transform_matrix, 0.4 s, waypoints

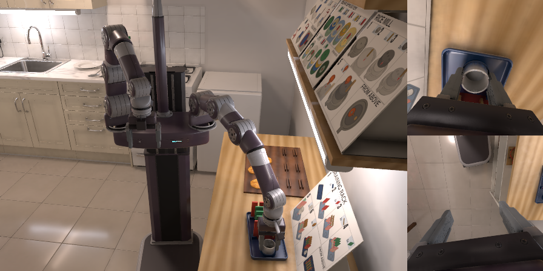R 348 -38 388, 0 0 -100, 0 100 0, 94. L 530 426 37, -1 0 -100, -9 -100 0, 49. Base. Camera 1459 144 998, -89 3 -46, 4 100 0
right matrix: -1.000 0.000 -0.002 0.348 0.000 1.000 -0.002 -0.038 0.002 -0.002 -1.000 0.388; gripper: 0.094
left matrix: 0.996 -0.088 -0.006 0.530 -0.088 -0.996 0.003 0.426 -0.006 -0.002 -1.000 0.037; gripper: 0.049
base: 0.000 0.000 0.000

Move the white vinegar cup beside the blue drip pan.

right matrix: -1.000 0.000 -0.001 0.348 0.000 1.000 -0.001 -0.038 0.001 -0.001 -1.000 0.388
left matrix: 0.997 -0.080 -0.001 0.530 -0.080 -0.997 0.008 0.426 -0.002 -0.008 -1.000 0.037; gripper: 0.062
